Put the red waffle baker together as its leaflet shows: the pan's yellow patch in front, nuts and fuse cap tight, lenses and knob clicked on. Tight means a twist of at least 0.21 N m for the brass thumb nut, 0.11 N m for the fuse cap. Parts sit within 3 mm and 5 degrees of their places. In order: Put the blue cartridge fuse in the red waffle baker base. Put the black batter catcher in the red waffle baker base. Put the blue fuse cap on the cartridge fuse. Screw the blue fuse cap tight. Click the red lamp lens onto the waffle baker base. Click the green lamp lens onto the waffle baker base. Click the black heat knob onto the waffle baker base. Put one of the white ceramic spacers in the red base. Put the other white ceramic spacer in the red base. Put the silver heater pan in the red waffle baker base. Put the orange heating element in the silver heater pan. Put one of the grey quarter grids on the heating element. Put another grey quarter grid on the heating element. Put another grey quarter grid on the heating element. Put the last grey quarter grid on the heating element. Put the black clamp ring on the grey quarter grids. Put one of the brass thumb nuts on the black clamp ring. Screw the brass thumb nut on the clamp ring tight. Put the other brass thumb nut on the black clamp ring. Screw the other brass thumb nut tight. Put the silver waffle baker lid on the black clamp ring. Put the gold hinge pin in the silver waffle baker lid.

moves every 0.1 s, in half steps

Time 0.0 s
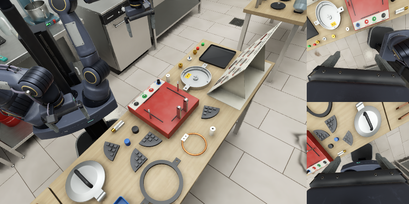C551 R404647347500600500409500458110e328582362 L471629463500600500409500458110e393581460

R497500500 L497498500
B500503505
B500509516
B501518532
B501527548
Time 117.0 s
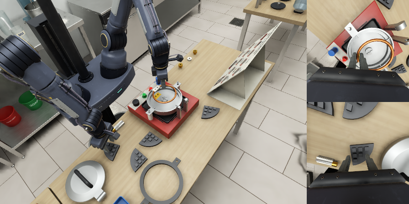C551 R423703349501600500468500405046e397571355 L492676414501600500506500400009e470564467

L490552516
L497526502
hold
hold
L498498501
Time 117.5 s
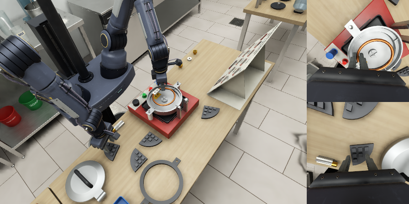C551 R423703349500600500468500405046e397571355 L490683415500600500505500400009e472566464

hold
L500500500
L500502500498498501500
L497504500498496501500
L497504500
L497506500
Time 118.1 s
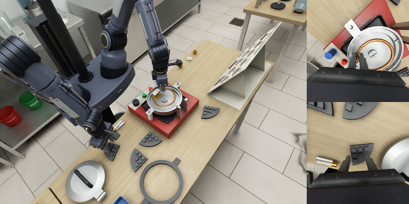C551 R423703349500600500468500405046e397571355 L491684415500600500507500400009e473566464

L498508501
L498508501
L498508501
L498508501
L498508501
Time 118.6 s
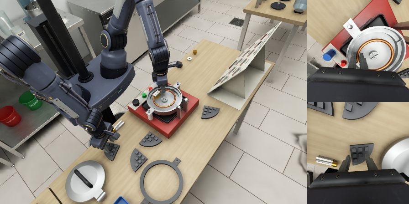C551 R423703349500600500468500405046e397571355 L491686415500600500507500400009e474567462

L498508501
L498508501
L498508501
L498508501
L498508501
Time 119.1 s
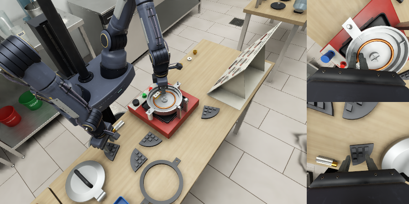C551 R423703349500600500468500405046e397571355 L491689415500600500507500400009e475568460

L498508501
hold
L498498501
hold
hold
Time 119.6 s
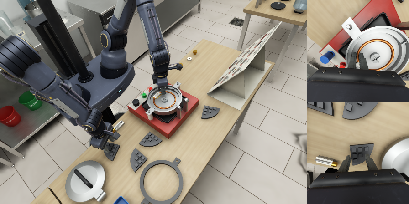C551 R423703349500600500468500405046e397571355 L491690415500600500507500400009e476568460

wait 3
L498500501500500500510
L498500501500500500504
R498500501 L498498501
R498508501 L498484501
R498518501 L500470500
R498522501 L515460493500504500500
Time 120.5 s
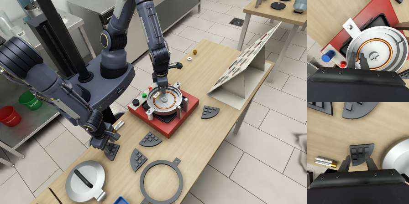C551 R423705349500600500468500405046e399572354 L491687415500600500507500400013e475567462

R498522501500500500460 L536458487500508500533
R498514501500500500460 L567462478500512500500
R498506501500500500460 L596466467500518500500
L611474464500522500500
R498500501500500500463 L617482461500524500500
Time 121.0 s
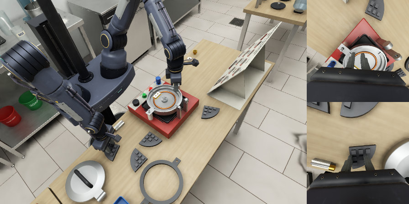C551 R423709349500600500468500405035e402574353 L507678409499600500496500400017e480571462

L614506461499524498500
L611532464499524498500
L602560465500522497500
L591580470500518497500
L579588474499516498500
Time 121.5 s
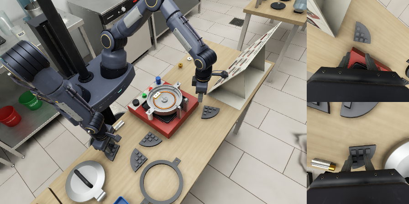C551 R423709349500600500468501405034e402574353 L536686399499600500476500403046e495589450

L568584477499514498500
L547566486499510498500
L524544491
L508522497500502497500
hold
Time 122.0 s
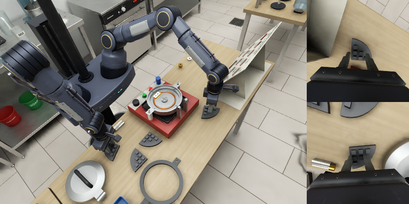C551 R423709350500600500468500405034e402574353 L549703395499600500467500406046e503604444

hold
hold
R500482503
R502460506
R516432518500504500500
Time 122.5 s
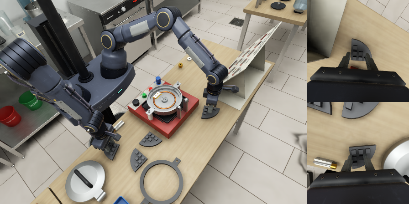C551 R423705350500600501468501405034e399572355 L549703395500600500467500406046e503604444

R533410532500508500500
R550398547499510498500
R559394558499512498500
R566400565500514500500
R572410568503514500500
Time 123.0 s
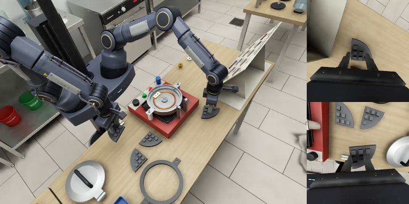C551 R435682360501600500460500408034e386561368 L549703395500600500467500406046e503604444

R581430577502516499500
R587452584500518500500
R596472593500518500500
R597490594502520499500
R597504594500520497500
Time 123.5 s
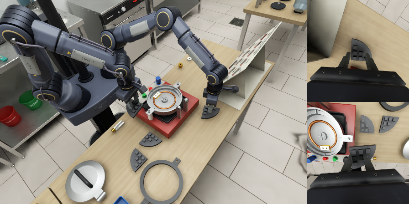C551 R460669384500600500445500417034e398562379 L549703395500600500467500406046e503604444

R593512590500518497500
R582522578500516497500
R565532563502514499500
R540536538502510499500
R517532515
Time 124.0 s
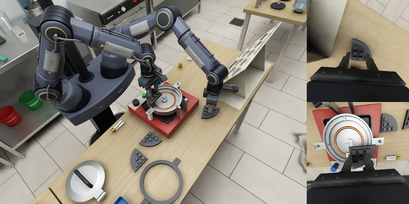C551 R479675402501600501434501425034e416571391 L549703395500600500467500406046e503604444

R503520500
R499506498499500498500
R497498500
hold
hold
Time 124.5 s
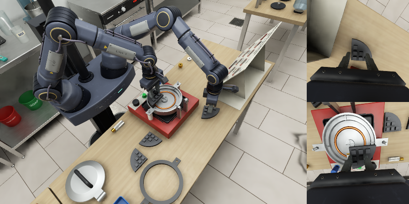C551 R480678403501600500433501425034e418572391 L549703395500600500467500406046e503604444

hold
R496498498
hold
R496498498
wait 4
R496500498
R494504499
R496506501
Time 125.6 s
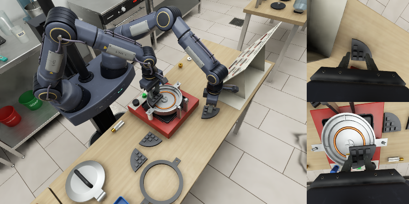C551 R480679403501600500434501425034e418572391 L549703395500600500467500406046e503604444

R497508500
R497510500
R497508500
R497506500
R497504500
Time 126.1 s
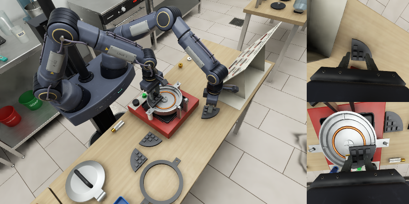C551 R480681403501600500434501425034e419573391 L549703395500600500467500406046e503604444

R497506500
R497506500
R497506500
R497504500
R497504500
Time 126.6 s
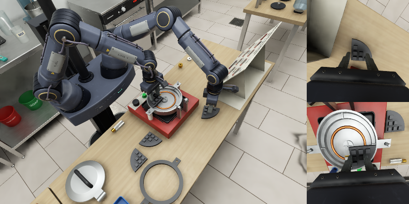C551 R480684403501600500434501425034e420574391 L549703395500600500467500406046e503604444

R497504500
R497498500
hold
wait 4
R497498500500500500510
R497498500499500498506
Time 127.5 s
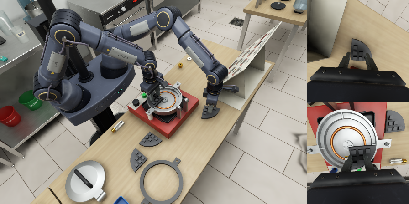C551 R480684403501600500433501425034e420574392 L549703395500600500467500406046e503604444

hold
hold
hold
R497486500
R497470500
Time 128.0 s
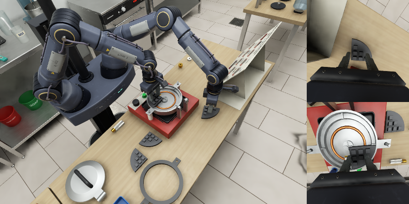C551 R480684403502600500433501425040e419574392 L549703395500600500467500406046e503604444

R495460484
R489460460501500502505
R483468424501498502500
R480478394
R478490372
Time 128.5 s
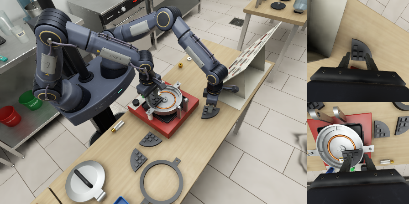C551 R477675388501600500434501425044e413570383 L549703395500600500467500406046e503604444

R477502370498498501500
R479536386
R481574405
R487602439501498502500
R493612462
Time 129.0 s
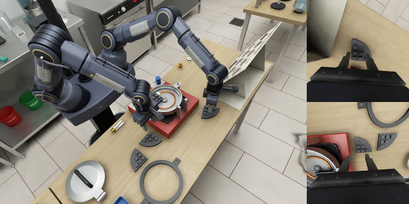C551 R473688361500600500435500424045e415576369 L549703395500600500467500406046e503604444

R495598481
R495564491
R496532498
R497512500
hold
